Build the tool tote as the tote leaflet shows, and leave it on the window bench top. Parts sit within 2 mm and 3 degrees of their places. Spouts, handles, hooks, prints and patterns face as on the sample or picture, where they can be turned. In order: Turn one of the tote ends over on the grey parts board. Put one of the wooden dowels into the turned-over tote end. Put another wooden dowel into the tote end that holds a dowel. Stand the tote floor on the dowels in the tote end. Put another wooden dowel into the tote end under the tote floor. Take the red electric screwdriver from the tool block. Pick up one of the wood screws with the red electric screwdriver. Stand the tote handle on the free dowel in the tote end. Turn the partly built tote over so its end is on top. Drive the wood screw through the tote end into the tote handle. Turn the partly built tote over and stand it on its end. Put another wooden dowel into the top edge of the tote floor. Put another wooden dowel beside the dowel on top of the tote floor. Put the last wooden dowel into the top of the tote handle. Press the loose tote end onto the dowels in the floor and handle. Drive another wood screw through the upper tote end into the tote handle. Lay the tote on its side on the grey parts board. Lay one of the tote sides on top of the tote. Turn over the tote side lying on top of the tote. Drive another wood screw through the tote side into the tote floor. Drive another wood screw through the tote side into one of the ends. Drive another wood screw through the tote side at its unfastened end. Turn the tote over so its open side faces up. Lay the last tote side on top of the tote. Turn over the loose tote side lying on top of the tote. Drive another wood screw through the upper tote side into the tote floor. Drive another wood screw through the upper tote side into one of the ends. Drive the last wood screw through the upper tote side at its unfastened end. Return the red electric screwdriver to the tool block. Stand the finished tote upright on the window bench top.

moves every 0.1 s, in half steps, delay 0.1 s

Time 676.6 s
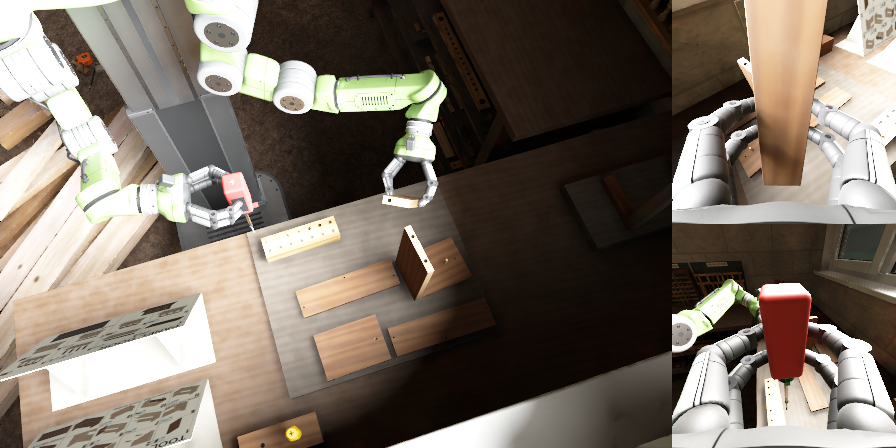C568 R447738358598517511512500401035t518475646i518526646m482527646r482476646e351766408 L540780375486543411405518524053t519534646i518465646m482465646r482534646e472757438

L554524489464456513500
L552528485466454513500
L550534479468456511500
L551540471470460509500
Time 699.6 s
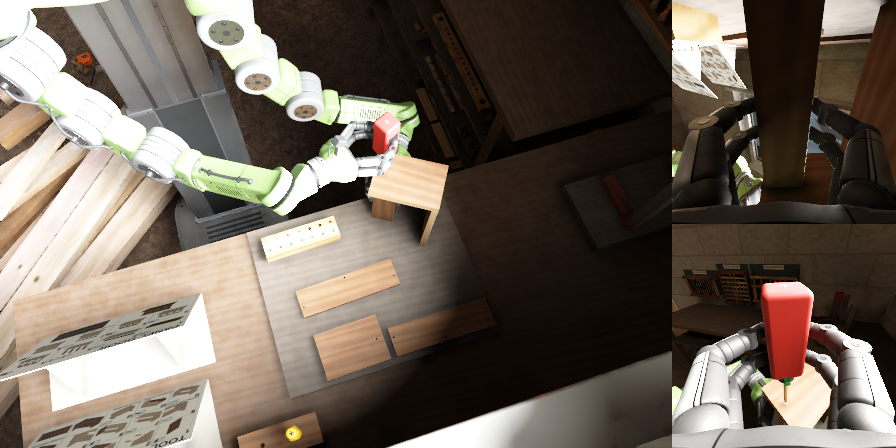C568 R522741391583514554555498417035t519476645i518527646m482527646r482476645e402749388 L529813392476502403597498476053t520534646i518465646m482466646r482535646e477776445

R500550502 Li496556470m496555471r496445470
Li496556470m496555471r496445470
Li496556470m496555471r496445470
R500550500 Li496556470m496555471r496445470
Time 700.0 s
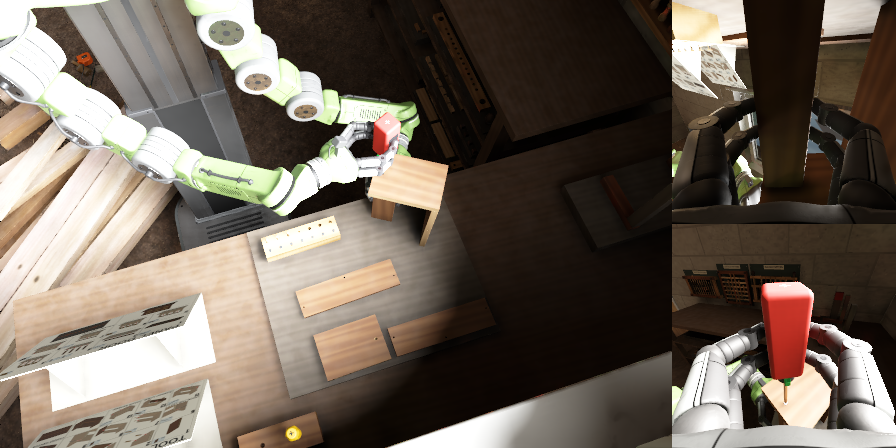C568 R523741391583514554555498417035t519476645i518527646m482527646r482476645e402749388 L529813392476502403597498476053t520534646i518465646m482466646r482535646e477776445

Li496556470m496555471r496445470
Li496556470m496555471r496445470
R498550502 Li496556470m496555471r496445470
Li496556470m496555471r496445470
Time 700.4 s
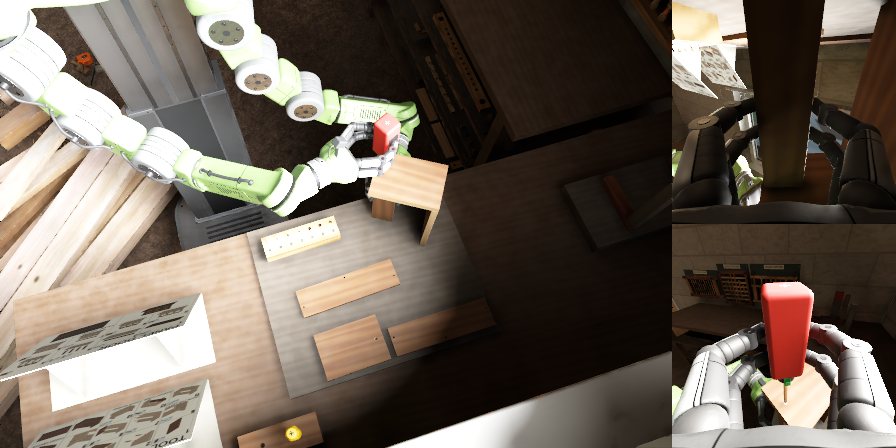C568 R523742391583514555555498417035t519476645i518527646m482527646r482476645e402749388 L529813392476502403597498476053t520534646i518465646m482466646r482535646e477776445

R500550502 Li496556470m496555471r497445470
Li496556470m496555471r497445470
R500550500 Li496556470m496555471r497445470
Li496556470m496555471r497445470
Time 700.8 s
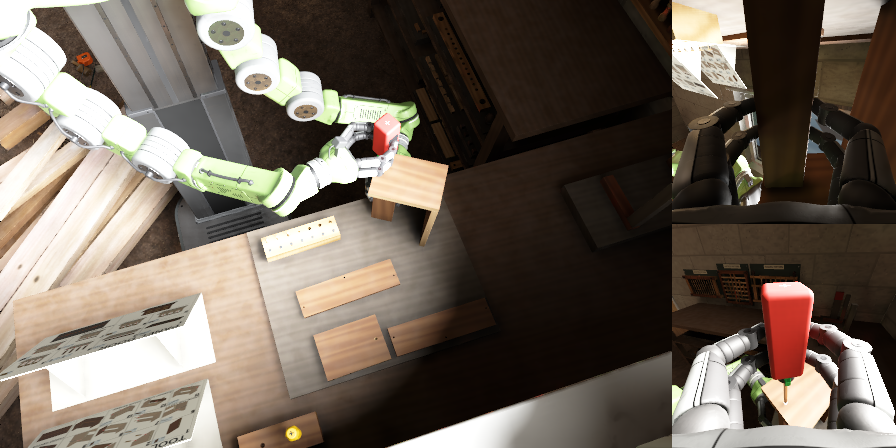C568 R523742391583514554555498417035t519476645i518527646m482528646r482477645e402749388 L529813392476502403597498476053t520534646i518465646m482466646r482535646e477776445

Li496556470m496555471r497445470
R500550502 Li496556470m496555471r497445470
Li496556470m496555471r497445470
Li496556470m496555471r497445470
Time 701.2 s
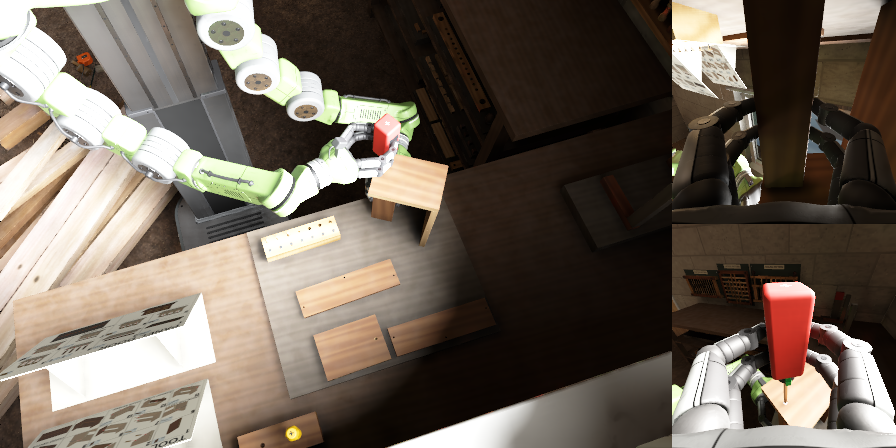C568 R523742391583514555555498417035t519477645i518528647m482528646r482477644e402749388 L529813392476502403597498476053t520534646i518465646m482466646r482535646e477776445

Li496556470m496555471r497445470
Li496556470m496555471r497445470
Li497556470m496555471r497445470
Li497556470m496555471r497445470
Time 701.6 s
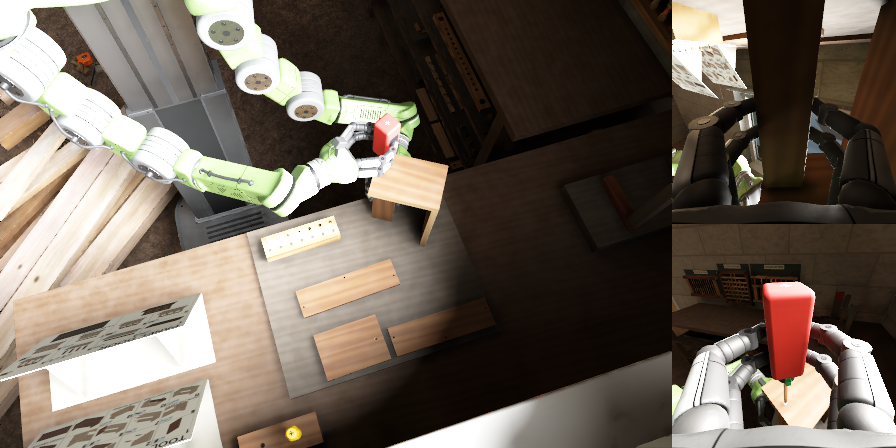C568 R523742391583514555555498417035t519477645i518528647m482528646r482477644e402749388 L529813392476502403597498476053t520534646i518465646m482466646r482535646e477776445

Li497556470m496555471r497445470
R500544500 Li497556470m497555471r497445470
R500534500 Li497556470m497555471r497445470
R502514500 Li497556470m497555471r497445470
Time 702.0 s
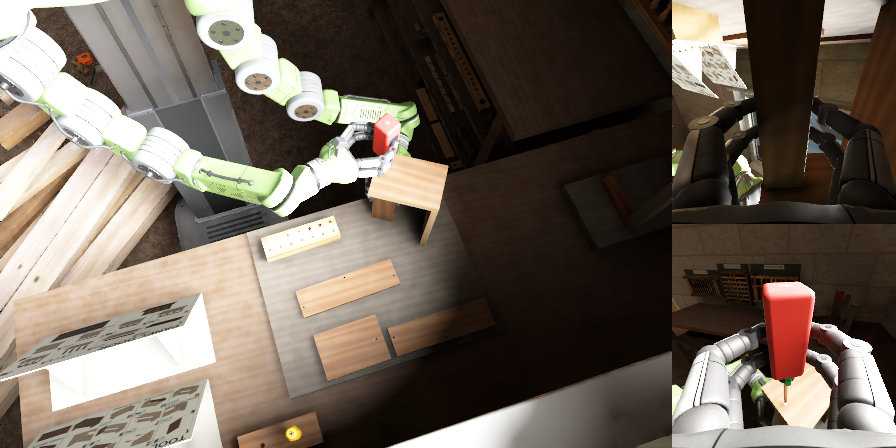C568 R523742391583514555555498417035t519477645i518528647m482528646r482477644e402749388 L529813392476502403597498476053t520534646i518465646m482466646r482535646e477776445

R502490502 Li497556470m497555471r497445470
R500460494 L498496502i497556470m497555471r497445470
R496428484 L498488502i497556470m497555470r497445470
R489404468 L494474500500498498500i497556470m497555470r497445470
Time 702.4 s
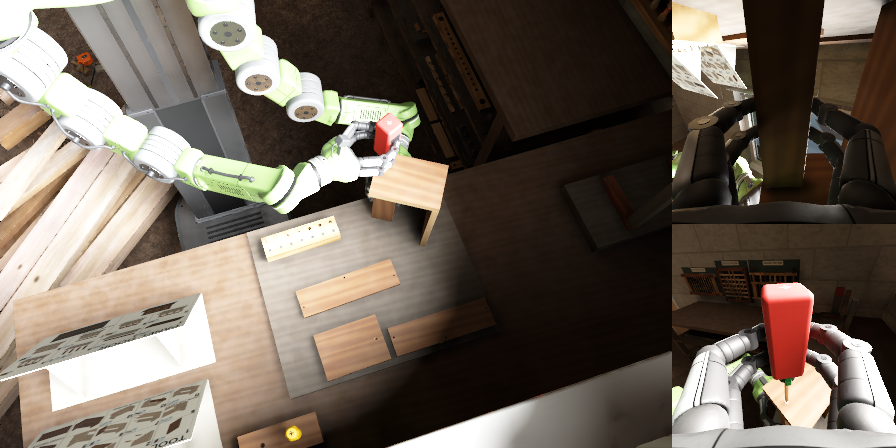C568 R523740391582517554555500416035t518477645i518528646m482528646r482477645e403747388 L529814392476502403597498476053t520533646i518465646m482466646r482534646e476776445

R483400454 L490458496500500496500i497556470m497555471r497445470
R471396439 L480446486506502490500i497556470m497555471r497445470
R459402433 L471440471512504486500i497556470m497555471r497445470
R445414429500504498500 L465440463522506482500i497556470m497555471r497445470
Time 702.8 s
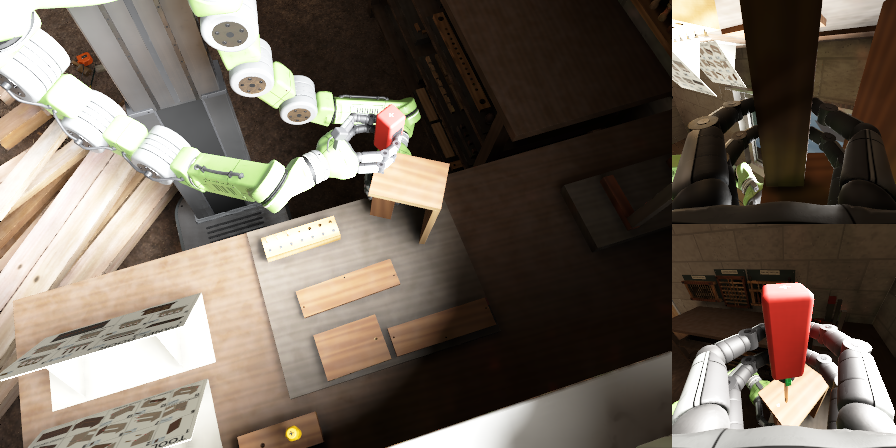C568 R521720381583517553554500416035t518477645i518528646m482528646r482477645e405737381 L528807391476505403597497476053t520533646i518464646m482466646r482535646e470777443

R433428427500512498500 L467442463532508483500i497556470m497555471r497445470
R417450429500522500500 L473446470540506483500i497556470m497555471r497445470
R405468434500532500500 L478452476542504481500i497556470m497555471r497445470
R397490442500538500500 L484458482544502481500i497556470m497555471r497445470
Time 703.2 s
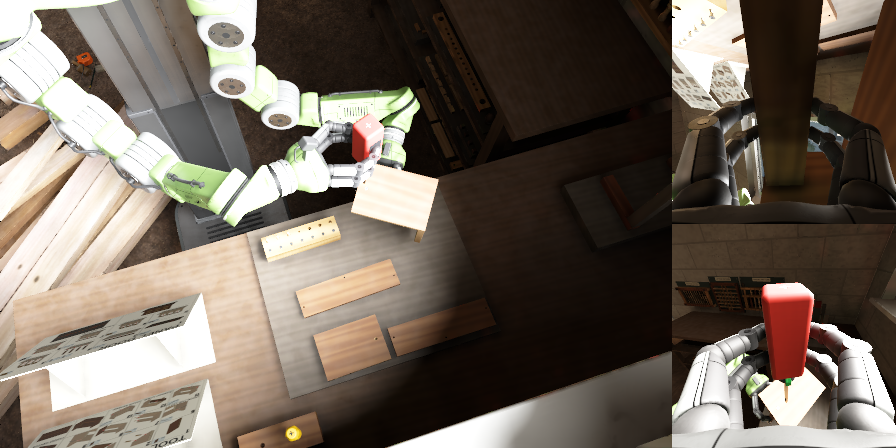C568 R508705365587517546547500411035t518477645i518528646m482528646r482477645e399734375 L521797383473531409595494470053t520533646i518465646m482466646r482535646e460777440

R393508448500540500500 L490462486544500481500i497556470m497555471r497445470
R393528452500542500500 L494464490542496479500i497556470m497555471r497444470
R393544456500542498500e421572543 L498468492542494479500i497556470m497555470r497444469
R397558460500536498500e456550525 L502472496542494479500i497556470m497555470r497444469e506478484
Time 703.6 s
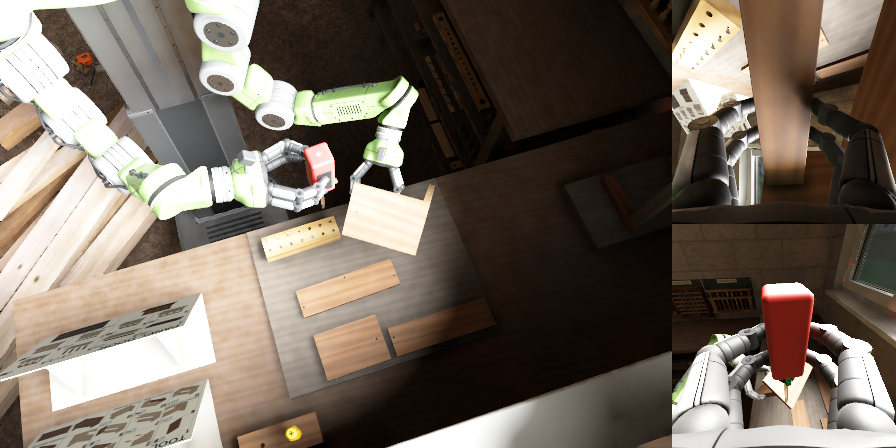C568 R487706352597517519519500402035t518477645i518528646m482528646r482477645e383745380 L519791379479563425595493468053t520533646i518465646m482466646r482535646e459774438

R403566464500528500500e427560547 L504476498542492479500i497556470m497555470r497444469e504484492
R413572468500520498500 L506478498542492477500i497556470m497555470r497444469
R422576475500510500500 L508482500542490477500i497556470m497555470r497444469
R438564481 L510480500542490477500i497556470m497555470r497444469
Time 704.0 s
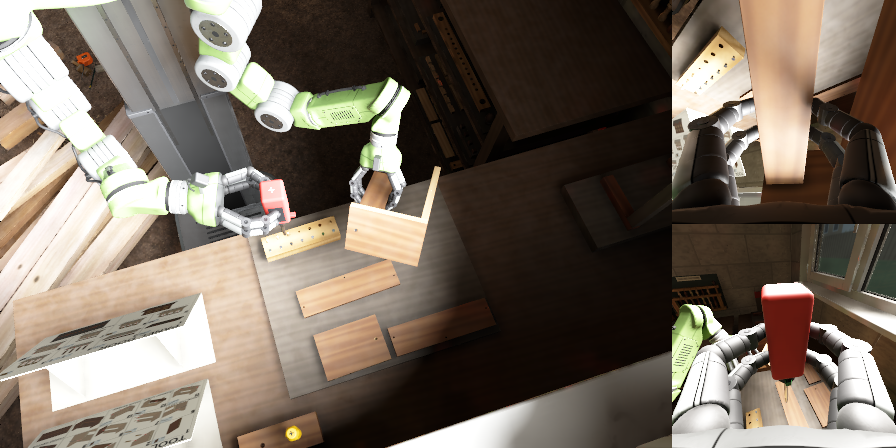C568 R467719343599517497497500400035t518477645i518528646m482528646r482477645e367758390 L521788379493586450595491471053t520533646i518465646m482466646r482535646e461770434

R454556485 L512484502540490477500i497556470m497555470r497444469
R466546489 L514488502540492477500i497556470m497555470r497444469
R474536492 L514490502542492477500i497556470m497555470r497444469
R480526496 L514492502542494475500i497556470m497555470r497444469
